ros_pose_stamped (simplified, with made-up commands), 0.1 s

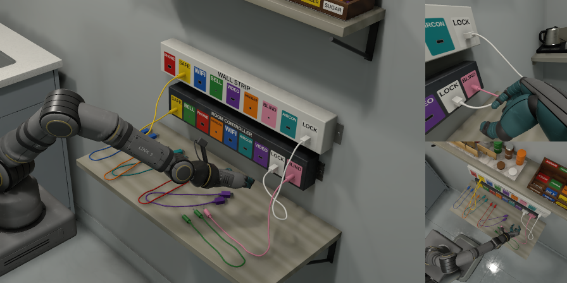R 535 -358 162, 79 25 -56, 29 -96 -2, 15, tips 12 20 104, 13 59 105, 6 36 62. Base. Camera -462 -1205 1139, 60 58 -55, 71 -70 3
pose: {position: {x: 0.5346, y: -0.3581, z: 0.1617}, orientation: {x: -0.873, y: -0.124, z: -0.465, w: 0.075}}
gripper: {position: 0.0150}
thumb: {thumb_x: 0.0123, thumb_y: 0.0199, thumb_z: 0.1042}
index: {index_x: 0.0127, index_y: 0.0587, index_z: 0.1051}
middle: {middle_x: 0.0057, middle_y: 0.0364, middle_z: 0.0620}
base: {forward: 0.0000, left: 0.0000, turn_left: 0.000}

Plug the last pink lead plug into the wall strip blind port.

pose: {position: {x: 0.5166, y: -0.3507, z: 0.1558}, orientation: {x: -0.854, y: -0.200, z: -0.465, w: 0.115}}
gripper: {position: 0.0113}
thumb: {thumb_x: 0.0133, thumb_y: 0.0199, thumb_z: 0.1042}
index: {index_x: 0.0127, index_y: 0.0577, index_z: 0.1051}
middle: {middle_x: 0.0056, middle_y: 0.0366, middle_z: 0.0622}
base: {forward: 0.0002, left: 0.0000, turn_left: 0.000}
